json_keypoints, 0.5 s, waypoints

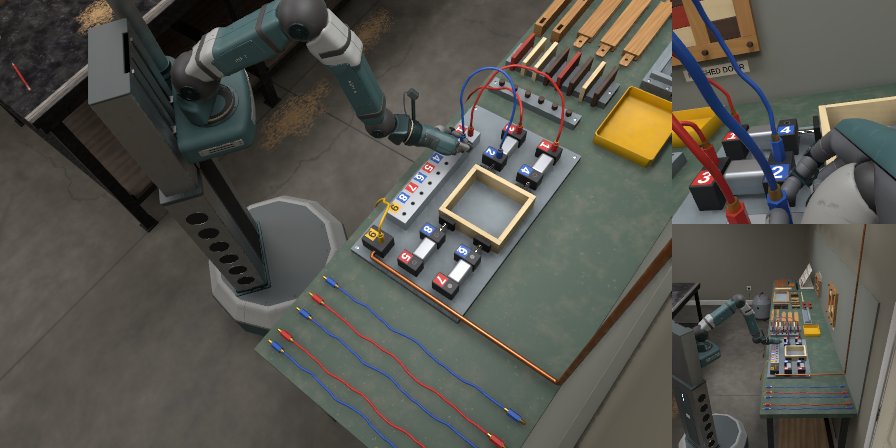R 654 -188 898, 73 30 -62, 40 -92 4, 3, tips 18 33 107, 18 58 108, 6 46 63. Base. Camera 327 -1014 2100, -3 50 -87, 96 -22 -16
{"arm": {"points": [566.4, -223.5, 972.2, 649.4, -177.3, 897.9, 658.8, -198.8, 898.7], "thumb": [18.1, 33.3, 106.6], "index": [18.4, 57.8, 108.2], "middle": [6.2, 45.7, 62.6]}, "base": [0.0, 0.0, 0.000]}

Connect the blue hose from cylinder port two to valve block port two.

{"arm": {"points": [567.1, -223.9, 960.8, 650.0, -178.9, 886.0, 658.1, -197.2, 886.7], "thumb": [19.6, 52.1, 96.6], "index": [22.9, 39.0, 94.7], "middle": [6.2, 45.3, 62.3]}, "base": [0.7, 0.0, -0.001]}
